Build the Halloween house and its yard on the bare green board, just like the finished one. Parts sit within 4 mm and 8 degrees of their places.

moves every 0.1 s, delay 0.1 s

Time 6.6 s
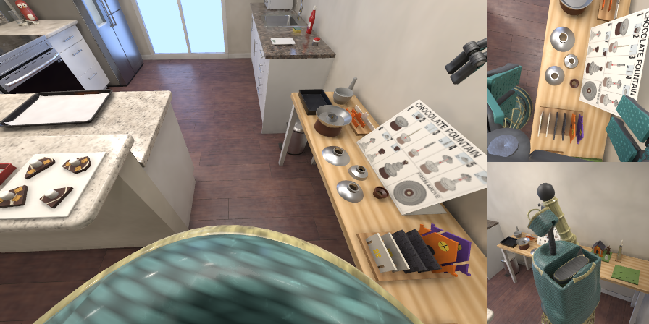C551 R628543345504596527600499491112e536449257 E517551

B500500553
B500500548
B500500544
B500500539
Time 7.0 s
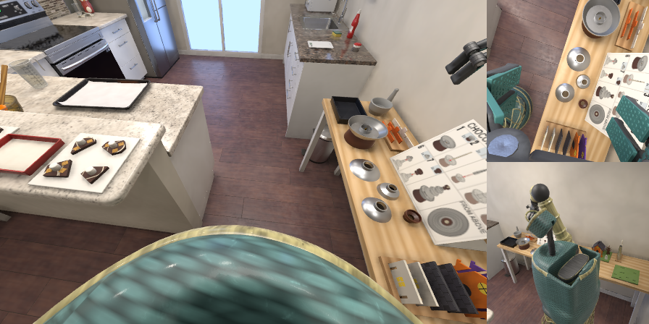C551 R628543344504596527600499491112e536449258 E517551

R500499499 B500500533
B500500528
R501500499 B500500523
B500500517
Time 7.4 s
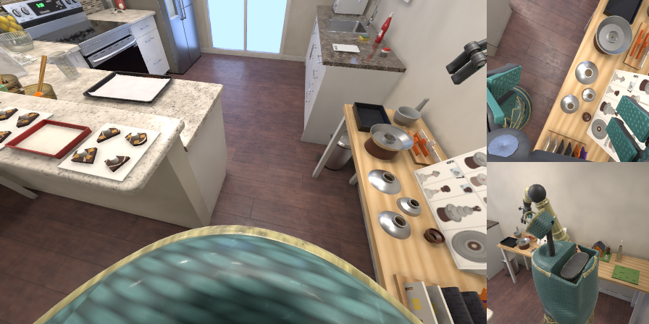C551 R628543344504596527600499491112e536449258 E517551

R501500499 B500500511
B500500506
hold
hold
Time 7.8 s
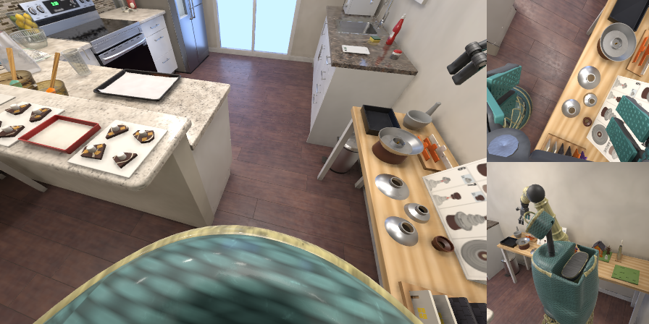C551 R628543344504596527600499491112e536449258 E517551

hold
B503500500
B512500500
B524500500
B535500500
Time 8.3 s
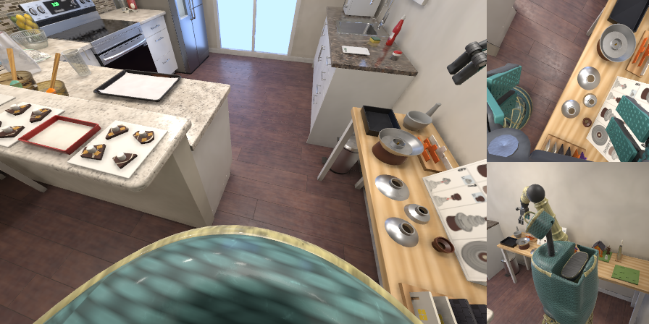C551 R628543344504596527600499491112e536449259 E517551

B545500500
B553500500
B559500500
B563500500
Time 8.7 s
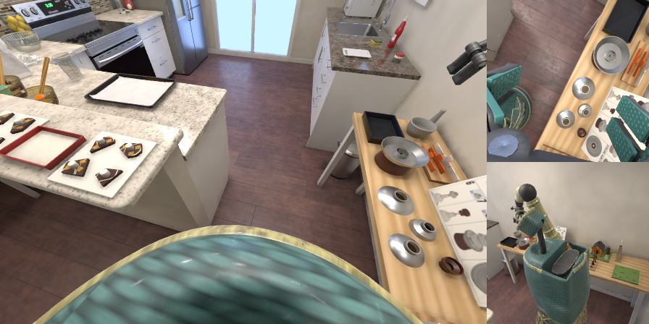C551 R628543344504596527600499491112e536449258 E517551

B566500500
B565500500
B561500500
B556500500
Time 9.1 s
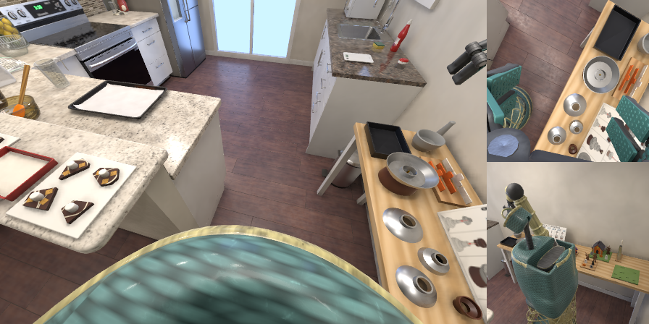C551 R628544344504596527600499491112e536449258 E517551

B549500500
B539500500
B529500500
B517500500
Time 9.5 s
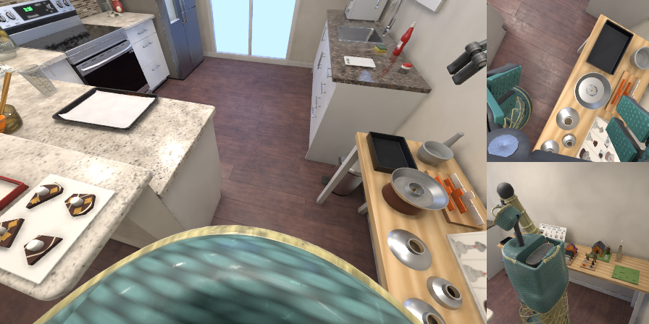C551 R628544344504596527600499491112e536449257 E517551

hold
B500500497
B499500491
B500500485
